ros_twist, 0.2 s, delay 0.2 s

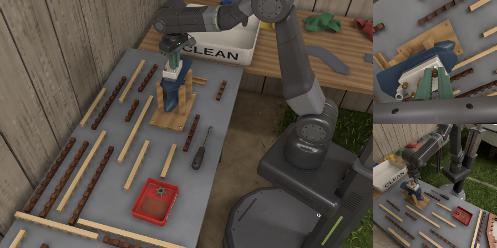R 602 83 280, 0 0 -100, -1 100 0, 9. Base. Camera -104 866 1115, 43 -52 -74, -77 -64 0

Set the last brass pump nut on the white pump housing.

twist: {linear: {x: -0.002, y: 0.003, z: -0.029}, angular: {x: 0.00, y: 0.00, z: 0.00}}
gripper: {position: 0.000}
cmd_vel: {linear: {x: 0.000, y: 0.000}, angular: {z: 0.00}}
